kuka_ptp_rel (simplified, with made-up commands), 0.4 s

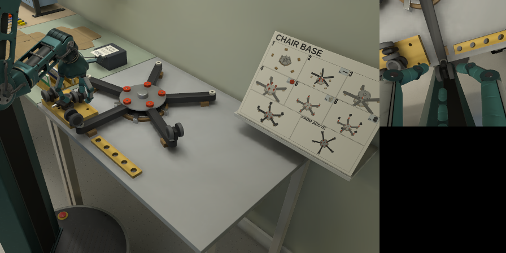R joints -71 -35 134 14 -62 158, 112 164 953, 1 1 -100, 1 -100 -1, 63, tips 0 -40 152, 34 20 152, -35 20 153. Torso joints 840. Base. Camera 503 -860 1640, 0 79 -61, 100 3 4

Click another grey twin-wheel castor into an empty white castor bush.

PTP_REL {A1 -0.34, A2 0.05, A3 -0.01, A4 -0.10, A5 0.00, A6 0.09}
GRIP(62.7)
SET_base({forward 54.9, left 6.2, turn_left 13.44})
